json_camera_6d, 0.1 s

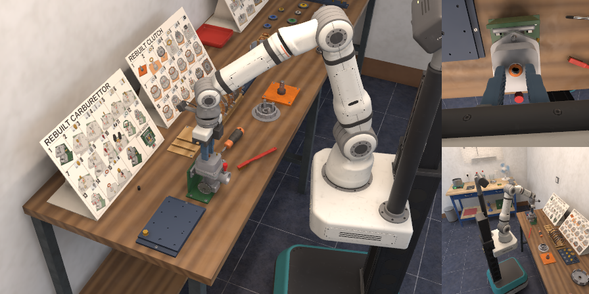R -40 18 1659, -1 75 66, 41 -60 69, 25. Base. Camera 2119, 0 -75 -66
{"arm": {"position": [-0.040, 0.018, 1.659], "rotation": [-0.911, -0.283, 0.302, 0.413, -0.598, 0.687], "gripper": 0.025}, "base": [0.000, 0.000, 0.000]}

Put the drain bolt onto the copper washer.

{"arm": {"position": [-0.047, 0.015, 1.647], "rotation": [-0.928, -0.256, 0.271, 0.373, -0.610, 0.699], "gripper": 0.022}, "base": [0.000, 0.000, 0.000]}
